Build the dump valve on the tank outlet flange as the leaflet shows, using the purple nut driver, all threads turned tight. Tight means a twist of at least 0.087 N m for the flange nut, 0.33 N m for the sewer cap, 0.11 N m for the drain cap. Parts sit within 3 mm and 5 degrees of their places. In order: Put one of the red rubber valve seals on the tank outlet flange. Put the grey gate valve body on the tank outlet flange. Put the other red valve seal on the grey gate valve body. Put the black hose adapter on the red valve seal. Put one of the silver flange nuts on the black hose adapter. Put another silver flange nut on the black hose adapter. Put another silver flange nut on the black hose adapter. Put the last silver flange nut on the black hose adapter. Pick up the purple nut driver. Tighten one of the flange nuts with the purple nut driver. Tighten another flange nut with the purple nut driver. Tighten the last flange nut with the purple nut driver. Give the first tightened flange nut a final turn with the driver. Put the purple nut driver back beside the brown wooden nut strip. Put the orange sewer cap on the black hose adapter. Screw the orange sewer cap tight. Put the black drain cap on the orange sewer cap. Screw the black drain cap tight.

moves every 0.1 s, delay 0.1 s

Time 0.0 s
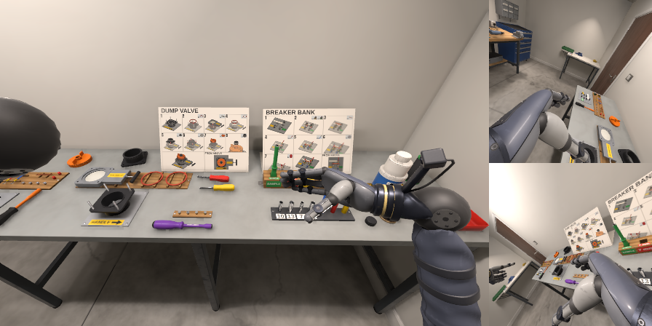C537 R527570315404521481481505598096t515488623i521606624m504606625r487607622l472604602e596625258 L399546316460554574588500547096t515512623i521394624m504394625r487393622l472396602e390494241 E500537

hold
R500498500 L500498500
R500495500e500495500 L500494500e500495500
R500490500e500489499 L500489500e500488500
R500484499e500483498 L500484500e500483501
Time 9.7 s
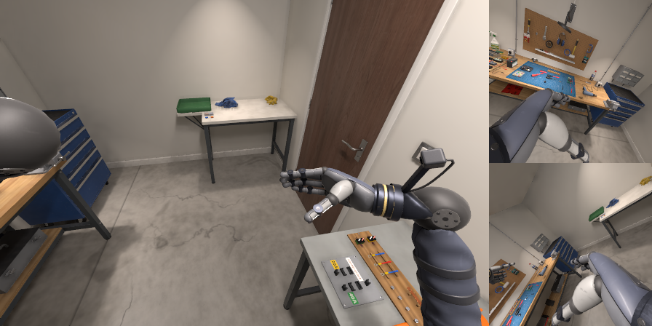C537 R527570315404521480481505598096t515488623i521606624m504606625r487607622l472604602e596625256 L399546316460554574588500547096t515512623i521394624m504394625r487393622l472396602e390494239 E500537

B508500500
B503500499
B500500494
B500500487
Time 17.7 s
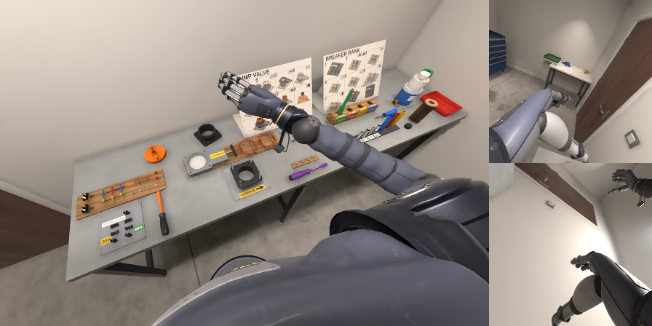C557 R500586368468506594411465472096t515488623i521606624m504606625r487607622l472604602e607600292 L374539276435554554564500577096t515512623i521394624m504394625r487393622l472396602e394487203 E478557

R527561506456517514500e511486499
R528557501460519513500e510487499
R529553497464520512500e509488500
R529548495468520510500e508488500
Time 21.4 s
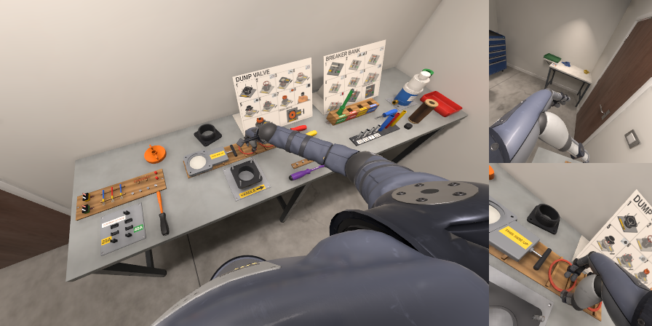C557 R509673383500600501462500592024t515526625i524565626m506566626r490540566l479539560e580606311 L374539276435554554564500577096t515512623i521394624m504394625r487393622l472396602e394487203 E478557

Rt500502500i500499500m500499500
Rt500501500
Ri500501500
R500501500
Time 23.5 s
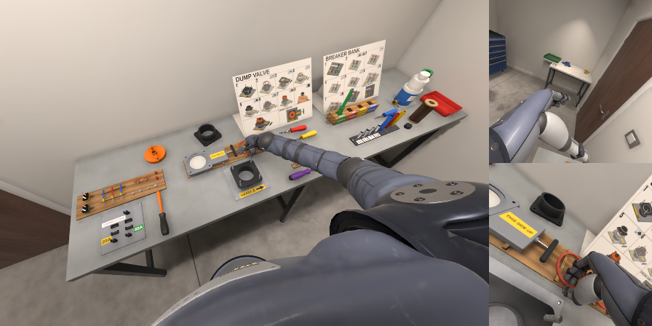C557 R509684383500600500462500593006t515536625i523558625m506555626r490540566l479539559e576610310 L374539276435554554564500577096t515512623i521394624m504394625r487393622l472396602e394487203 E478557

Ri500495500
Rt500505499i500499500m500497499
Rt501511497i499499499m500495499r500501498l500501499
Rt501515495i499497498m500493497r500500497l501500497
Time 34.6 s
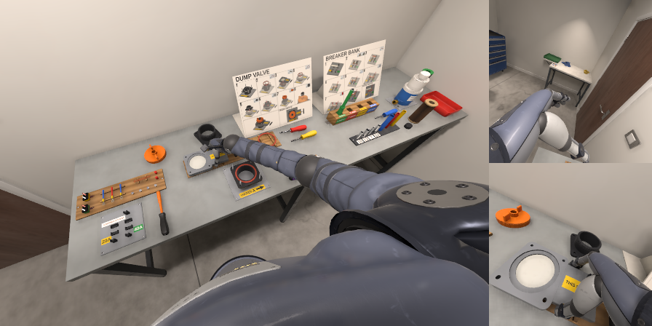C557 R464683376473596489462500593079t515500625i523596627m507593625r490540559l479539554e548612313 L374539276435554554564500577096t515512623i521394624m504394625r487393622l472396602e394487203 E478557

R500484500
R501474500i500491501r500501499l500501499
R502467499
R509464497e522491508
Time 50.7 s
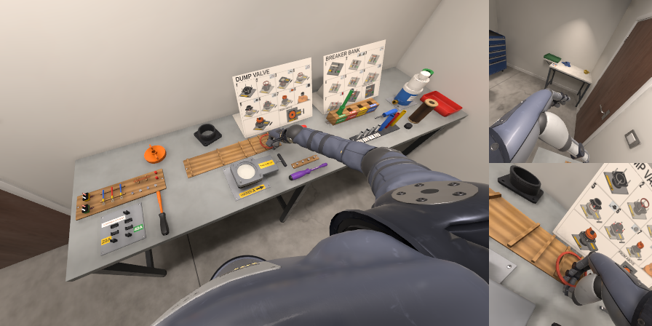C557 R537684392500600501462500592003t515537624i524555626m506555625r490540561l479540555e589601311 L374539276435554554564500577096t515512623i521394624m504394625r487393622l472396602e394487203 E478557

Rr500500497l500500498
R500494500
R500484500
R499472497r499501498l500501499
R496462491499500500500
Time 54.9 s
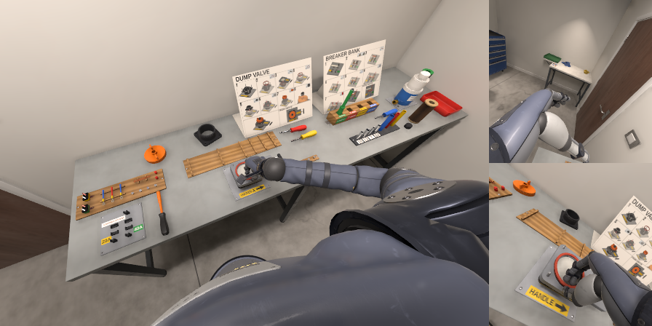C557 R507668341495600495462502592009t514534624i524558626m507559626r490543556l478541551e597605299 L374539276435554554564500577096t515512623i521394624m504394625r487393622l472396602e394487203 E478557

Rm500502500r500497504l501498505
Rr500498506
Rr500499505
Rr500500504l500500502
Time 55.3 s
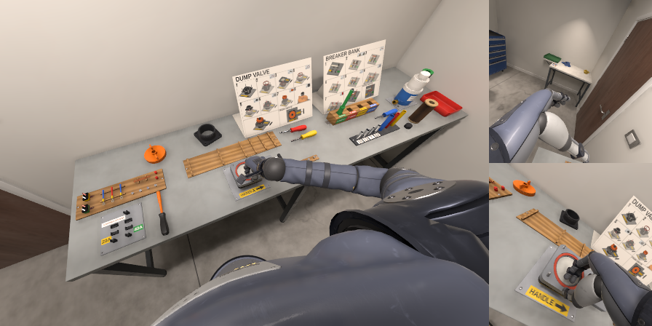C557 R507668341495600495462502592014t514532624i524561626m507562626r490540561l479539555e597605299 L374539276435554554564500577096t515512623i521394624m504394625r487393622l472396602e394487203 E478557

Rl500500502
R500496500r500500502
R500489500l500500502
R500481500r500500501
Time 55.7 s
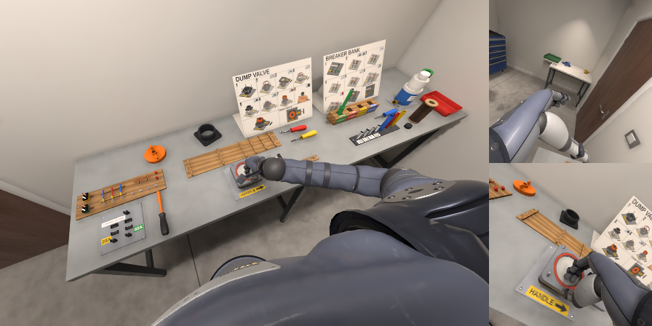C557 R507668341495600495462502592014t514532624i524561626m507562626r490540565l479539558e597605299 L374539276435554554564500577096t515512623i521394624m504394625r487393622l472396602e394487203 E478557

R500473500
R500473500
R500478500
R500487499
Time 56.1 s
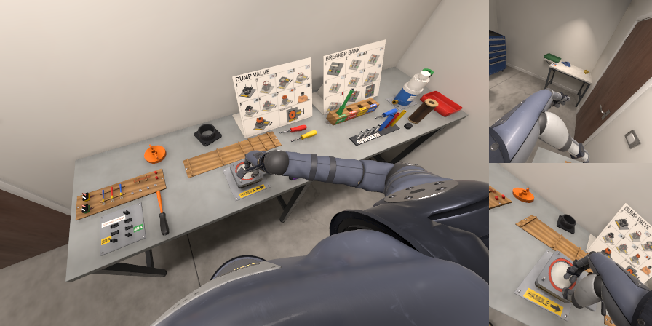C557 R508658341495600496462502592014t514532624i524561626m507562626r490540566l478539559e598602301 L374539276435554554564500577096t515512623i521394624m504394625r487393622l472396602e394487203 E478557

hold
hold
hold
B500500503
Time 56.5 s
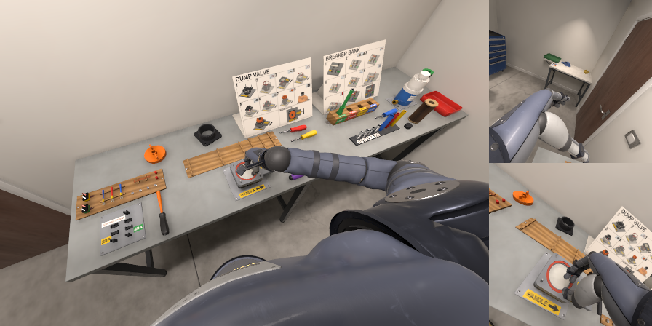C557 R508655340495600495462502592014t514532624i524561626m507562626r490540566l478539559e599601301 L374539276435554554564500577096t515512623i521394624m504394625r487393622l472396602e394487203 E478557

B500500510
B500500522
R499500500 L499500499 B500500534
R498499500 B500500545
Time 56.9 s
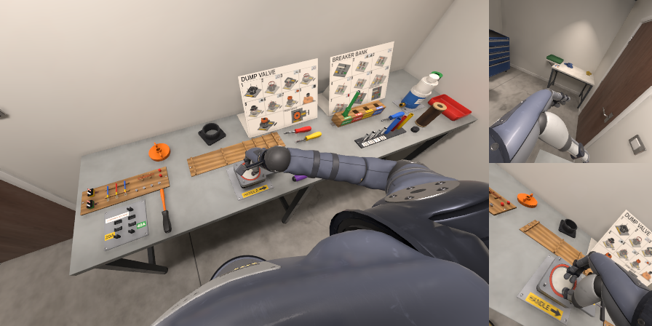C557 R507655340495600495462502592014t514532624i524561626m507562626r490540566l478539559e600601300 L374539276435554554564500577096t515512623i521394624m504394625r487393622l472396602e393487204 E478557

L498500498 B500500555
L499500498 B500500563
R499500499 B500500570
B500500574
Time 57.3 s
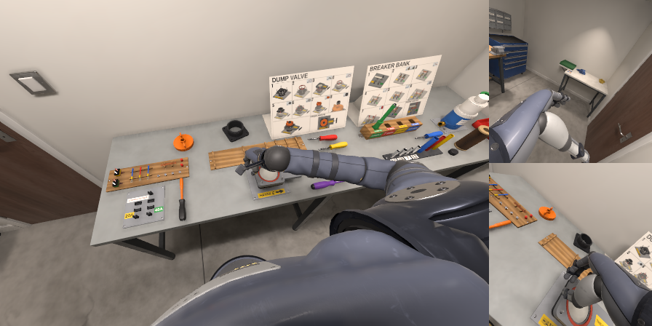C557 R507655341495600495462502592014t515532624i524561626m507562626r490540566l478539559e599601301 L374539276435554554564500577096t515512623i521394624m504394625r487393622l472396602e394488202 E478557

L500500499 B500500578
B500500579
B500500580
B500500578
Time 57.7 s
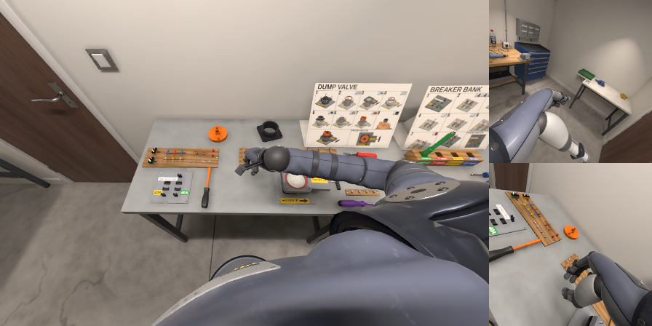C557 R507655341495600495462502592014t514532624i524561626m507562626r490540566l478539559e601601299 L373539275435554554564500577096t515512623i521394624m504394625r487393622l472396602e393488205 E478557

B500500574
B500500568
B500500561
B500500553
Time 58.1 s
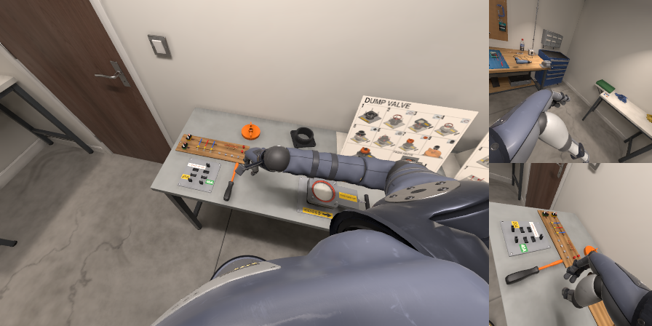C557 R507655341495600495462502592014t515532624i524561626m507562626r490540566l478539559e599601302 L373539275435554554564500577096t515512623i521394624m504394625r487393622l472396602e394488202 E478557

L501500501 B500500543
B500500532
R501500500 B500500520
L501499501 B500500509
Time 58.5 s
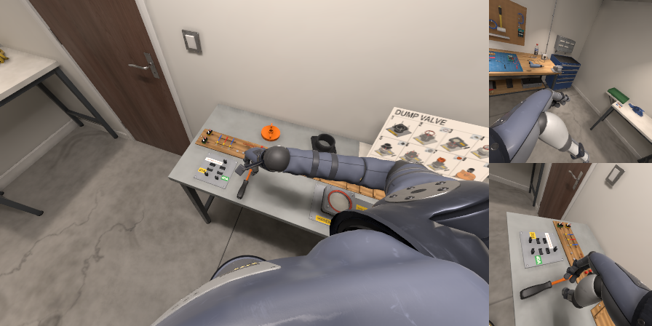C557 R507655341495600495462502592014t515532624i524561626m507562626r490540566l478539559e599601301 L374539276435554554564500577096t515512623i521394624m504394625r487393622l472396602e394488203 E478557

R502500500 L502499502
hold
hold
hold
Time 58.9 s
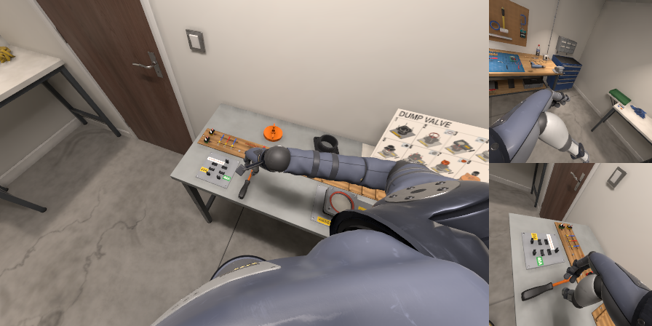C557 R507655340495600495462502592014t515532624i524561626m507562626r490540566l478539559e599601301 L374539276435554554564500577096t515512623i521394624m504394625r487393622l472396602e394487203 E478557

L499500499
R500500500
hold
hold
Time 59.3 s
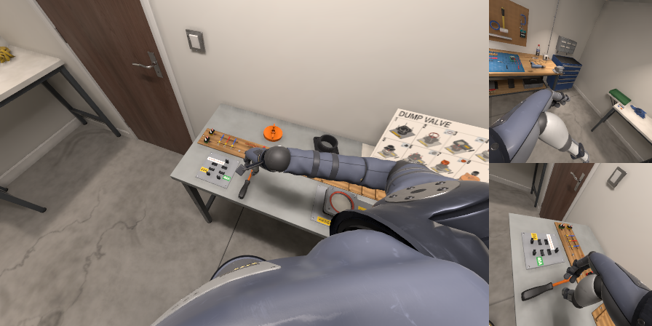C557 R508655341495600495462502592014t515532624i524561626m507562626r490540566l478539559e599601302 L374539276435554554564500577096t515512623i521394624m504394625r487393622l472396602e394487203 E478557

R510500505503501501500t500497500i500503500m500503500
R521500511507502502500t500488500i500511500m500511500
R534501518512504502500t501481500i500519500m500518500
R543501523516505502500t501476500i500524500m500520500
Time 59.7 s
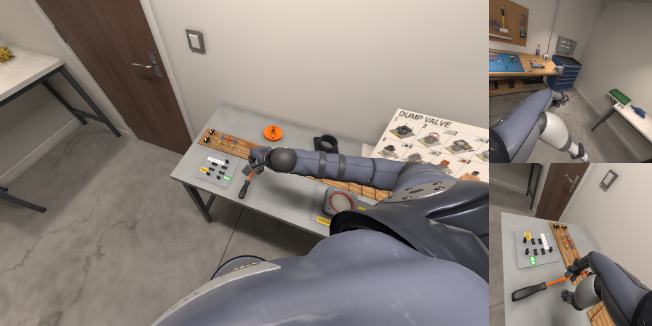C557 R513655344493600502464495593029t515525624i524569626m507569626r490540566l478539559e603599299 L374539276435554554564500577096t515512623i521394624m504394625r487393622l472396602e394487202 E478557

R548501525517506501500t500476500i500524500m500523500
R548502526516507500500t500475498i500521499m500526499
R547502527514508499500i500513499m500519499e517482490
R546502527512509498500
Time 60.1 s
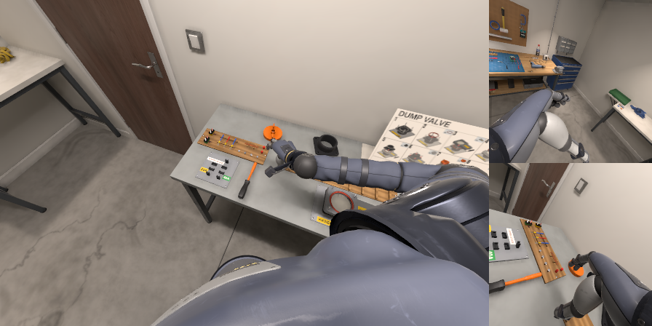C557 R533655356494596526473473592091t515494624i524600626m507601626r490540566l478539559e614591292 L374539276435554554564500577096t515512623i521394624m504394625r487393622l472396602e394487203 E478557

R546501527509509498500t500496500i500505499
R547502527507509498500i500503499
R547501528504509498500
R547501528501509498500
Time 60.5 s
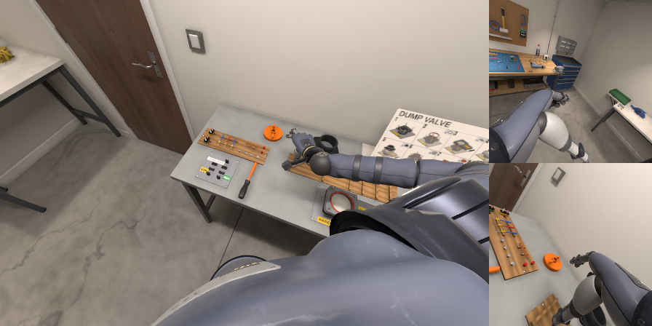C557 R551655366500593538483463591096t515488623i524605624m507606625r490540566l478539559e619584289 L374539276435554554564500577096t515512623i521394624m504394625r487393622l472396602e394487202 E478557

R547500530499509499500
R547501530496509500500
R547500530493509501500e502483509
R547501530490508501500e500484512
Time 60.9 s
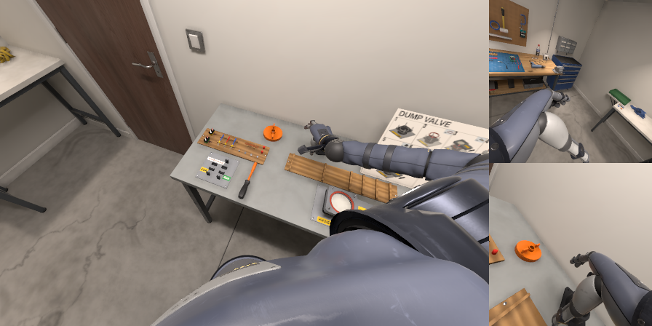C557 R574656380506594534496466594096t515487623i524606624m507606625r490540566l478539559e621578290 L374539276435554554564500577096t515512623i521394624m504394625r487393622l472396602e394487202 E478557

R548502530487507502500
R547504530485507503500
R541509527486506504500
R534516523486504505500
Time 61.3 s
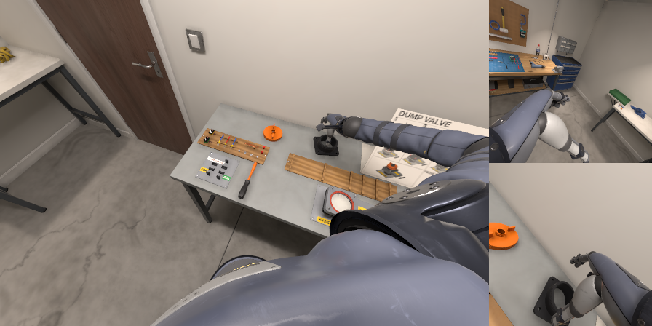C557 R595658392505599515507485599096t515487623i524606624m507606625r490540566l478539559e620573296 L374539276435554554564500577096t515512623i521394624m504394625r487393622l472396602e394487203 E478557

R525520517489503504500
R513520510493502502500
R504518502496501501500
hold
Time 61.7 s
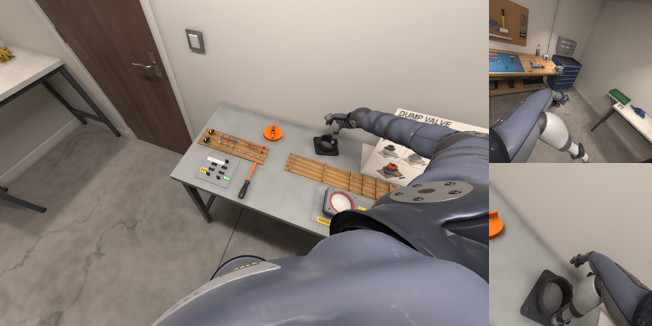C557 R603666397500600501511499599096t515487623i524606624m507606625r490540566l478539559e613578303 L374539276435554554564500577096t515512623i521394624m504394625r487393622l472396602e394487202 E478557

R500502499
hold
hold
hold
hold
